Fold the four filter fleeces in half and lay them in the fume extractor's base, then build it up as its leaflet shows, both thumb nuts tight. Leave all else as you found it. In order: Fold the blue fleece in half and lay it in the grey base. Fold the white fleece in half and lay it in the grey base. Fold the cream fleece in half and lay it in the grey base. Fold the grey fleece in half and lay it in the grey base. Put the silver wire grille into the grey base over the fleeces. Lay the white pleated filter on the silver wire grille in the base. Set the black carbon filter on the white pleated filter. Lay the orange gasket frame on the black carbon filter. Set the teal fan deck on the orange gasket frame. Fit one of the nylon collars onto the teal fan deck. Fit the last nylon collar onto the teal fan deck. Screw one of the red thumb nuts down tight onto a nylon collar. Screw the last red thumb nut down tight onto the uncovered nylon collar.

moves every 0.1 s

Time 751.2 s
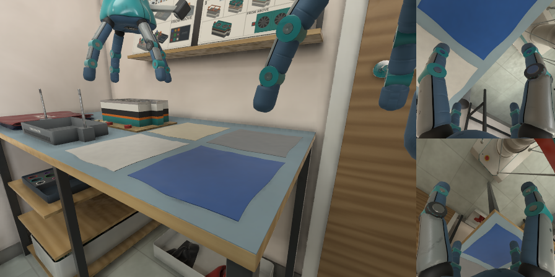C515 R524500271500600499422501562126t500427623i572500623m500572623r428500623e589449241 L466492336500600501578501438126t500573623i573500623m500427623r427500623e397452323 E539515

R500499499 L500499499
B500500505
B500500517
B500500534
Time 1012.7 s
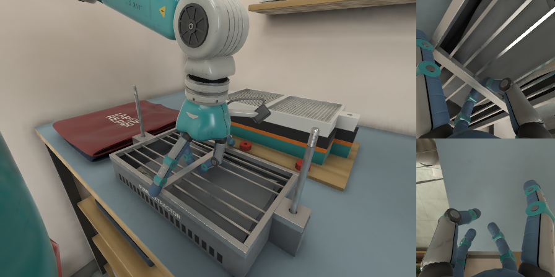C527 R579507260500600500599500510020t500480623i575500622m500514624r468500623e615467199 L498550320492599509576512436009t500503622i595500610m500481625r404500608e445472351 E547527

hold
hold
hold
L499498499
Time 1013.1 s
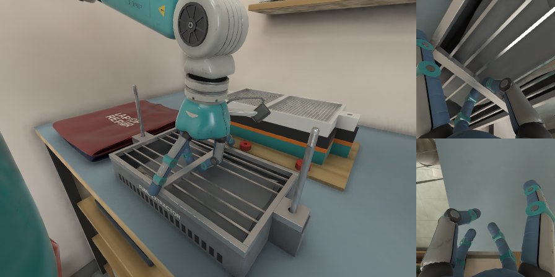C527 R579507260500600500599500510020t500480623i575500622m500514624r468500623e615467199 L498550320491599509576512436009t500503622i595500610m500481625r404500608e444472351 E547527

hold
Lt500504499m500495500
Lt500506500m500496500
hold
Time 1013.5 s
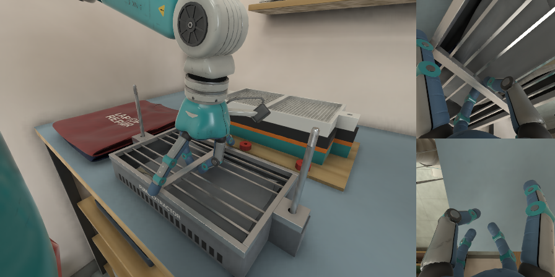C527 R579507260500600500599500510020t500480623i575500622m500514624r468500623e615467199 L498550320491599509576512436014t500506622i595500610m500479625r404500608e444472351 E547527

Lt500506499m500496499
Lt500507501m500496499
Lm500496499
Lm500496499
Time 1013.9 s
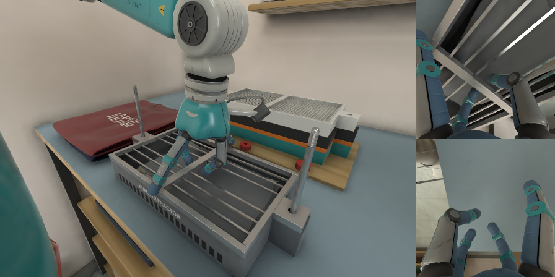C527 R579507260500600500599500510020t500480623i575500622m500514624r468500623e615467199 L498549320491599509576512436025t500514622i595500610m500475624r404500608e444472351 E547527

Lm500496499
hold
hold
hold
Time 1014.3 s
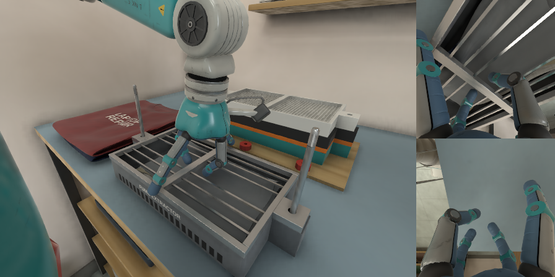C527 R579507260500600500599500510020t500480623i575500622m500514624r468500623e615467199 L498549320491599509576512436030t500515623i595500610m500471623r404500608e444472351 E547527

Lm500499500
hold
hold
L500496499
L500491500
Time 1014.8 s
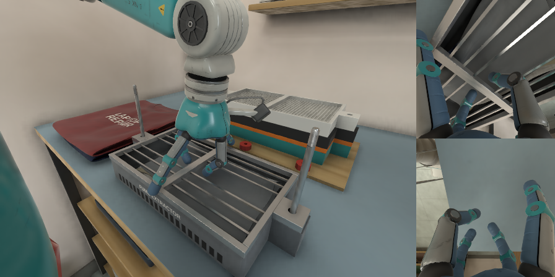C527 R579507260500600500599500510020t500480623i575500622m500514624r468500623e615467199 L498549320491599509576512436031t500515623i595500610m500470623r404500608e444471351 E547527

L501486502
L503482504499500500500
L507479510499500499500
L510479514499500498500
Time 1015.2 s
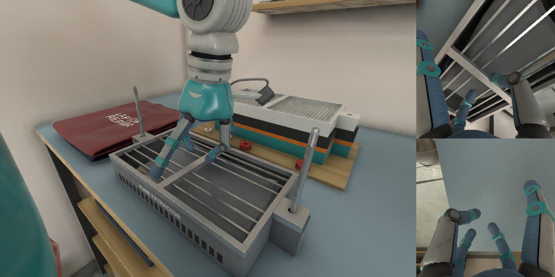C527 R579507260500600500599500510020t500480623i575500622m500514624r468500623e615467199 L500542322492599508576511436031t500515623i595500610m500470623r404500608e443467350 E547527

L508487510499500499500
L503495503
hold
hold
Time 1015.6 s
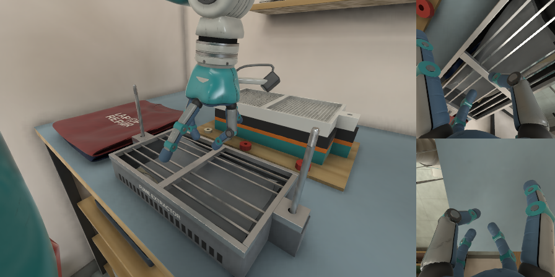C527 R579507260500600500599500510020t500480623i575500622m500514624r468500623e615467199 L502539325493600507576510436031t500515623i595500610m500470623r404500608e442466350 E547527

hold
L506490509499500499500t500507500m500505499
L514481518498501498500
L518479524498501498500m500506500
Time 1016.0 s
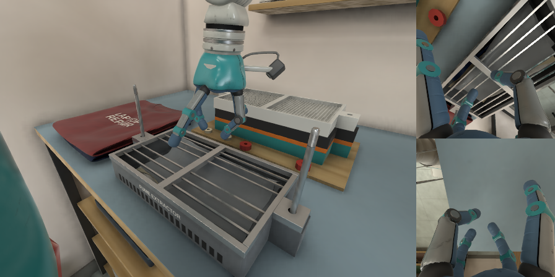C527 R579507260500600500599500510020t500480623i575500622m500514624r468500623e615467199 L506534330495600505575507435033t500521623i595500610m500474623r404500608e442464350 E547527

L520483525498500498500m500505500
L524488528t500499500m500501500
L527492530499500498500t500495499i501500499m500506498r500500501
L528494531t500500501m500502500e521499500
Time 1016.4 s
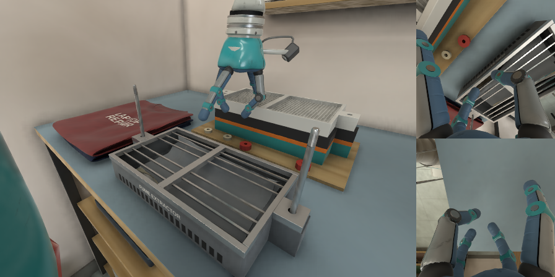C527 R579507260500600500599500510020t500480623i575500622m500514624r468500623e615467199 L516530342497600502576504435027t500519622i595500610m500478622r404500608e447464350 E547527

L528495532t500498499m500506498r501500501e521501500
L528495532500501499500t500503501i503500498m500499501r501500500e524503499
L528495532499501498500t500502500m500499501e525507499
L528495532499500498500i502500498r499500499e527508498
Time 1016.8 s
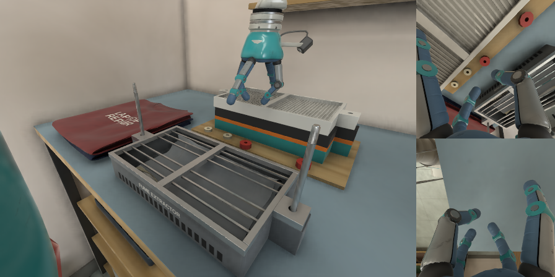C527 R579506260500600500599500510020t500480623i575500622m500514624r468500623e615467199 L529527356498600500575501434028t500521623i596500609m500479623r405500609e457464350 E547527

L528495532r499500500e529506496
L525499529500500499500r500500501e531507495
L525499528r500500501e530506492
L523501527
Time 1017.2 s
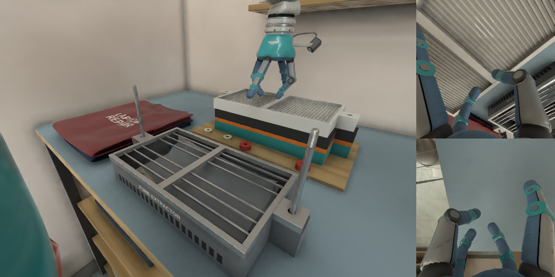C527 R579507260500600500599500510020t500480623i575500622m500514624r468500623e615467199 L540528369499600499575500434030t500522623i596500608m500479623r404500609e470468347 E547527

L521503525
L517506520r499500499
L513507516
L507507509
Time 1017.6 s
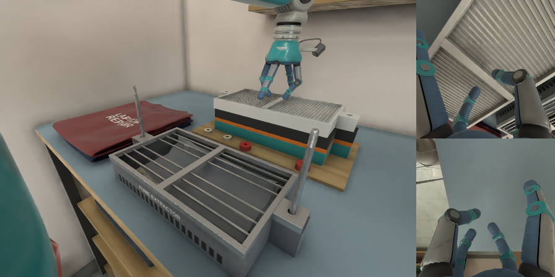C527 R579507260500600500599500510020t500480623i575500622m500514624r468500623e615467199 L548532377499600499575500434030t500522623i596500608m500479623r405500610e484472342 E547527

L502506503
L499504500
hold
hold
hold
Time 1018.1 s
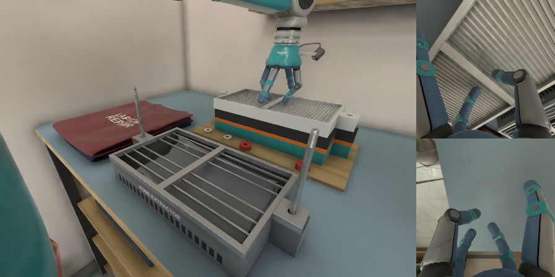C527 R579507260500600500599500510020t500480623i575500622m500514624r468500623e615467199 L548534377499600500575500434030t500522623i596500608m500479623r405500610e486474341 E547527

L499499500
L499501500
L499502499
L499503499
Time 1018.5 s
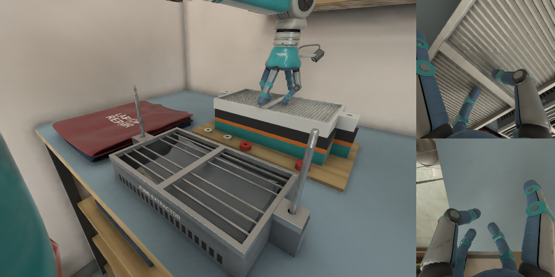C527 R579507260500600500599500510020t500480623i575500622m500514624r468500623e615467199 L548534377499600500575500434030t500522623i596500608m500479623r405500610e486474341 E547527

L499503499
L499502499
L499501499
L499501500
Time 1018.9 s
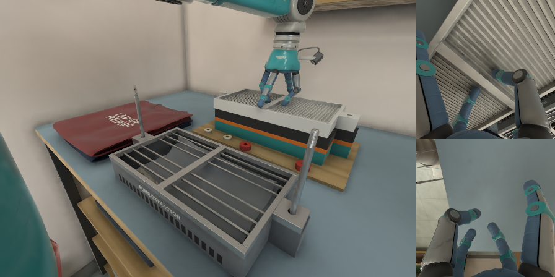C527 R579507260500600500599500510020t500480623i575500622m500514624r468500623e615467199 L548536377499600500575500434029t500522623i596500608m500479623r405500610e486475341 E547527

L499501500
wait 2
Lt500494501m500504500
hold
Lt500495501
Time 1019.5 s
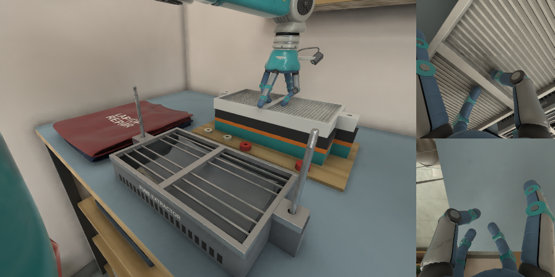C527 R579507260500600500599500510020t500480623i575500622m500514624r468500623e615467199 L548536377500600500575500434024t500518624i596500608m500481623r405500610e486475341 E547527

Lm500502500
hold
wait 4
Lt500493500m500504500
hold
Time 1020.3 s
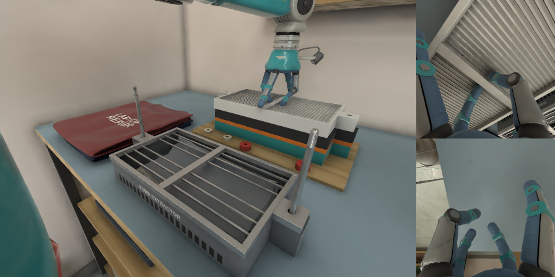C527 R579507260500600500599500510020t500480623i575500622m500514624r468500623e615467199 L548536377500600500575500434016t500514624i596500608m500484623r405500610e486475341 E547527

Lm500504500
Lm500504500
Lm500504500
hold
Lm500504500
L499502499m500504500
Lm500504500
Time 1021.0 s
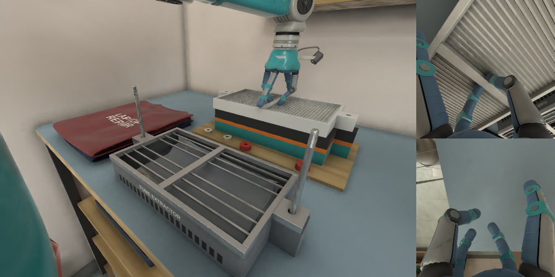C527 R579507260500600500599500510020t500480623i575500622m500514624r468500623e616467199 L548536378500600500575500434011t500511625i596500608m500487625r405500610e486475341 E547527

Lt500497500m500504500
hold
hold
L500502499m500509497
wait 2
Lt500490493m500512494
Lt500486490
Lt500484489
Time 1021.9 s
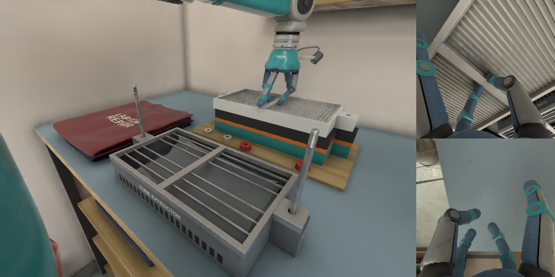C527 R579507260500600500599500510020t500480623i575500622m500514624r468500623e616467199 L548536378499600500575500434009t500510624i596500608m500488625r405500610e486475341 E547527

L500501498t500481485
Lt500478484
L499501499t500479485
hold
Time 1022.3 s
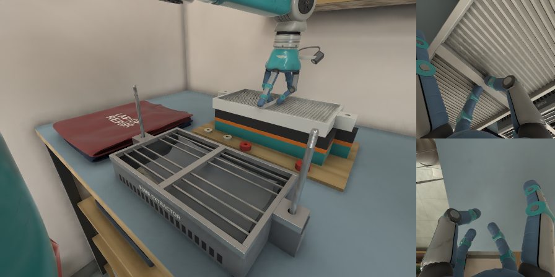C527 R579507260500600500599500510020t500480623i575500622m500514624r468500623e615467199 L548535377499600500575501434006t500504620i596500608m500484626r405500610e486475341 E547527

hold
Lt500505504
Lt500505505
Lt500504504
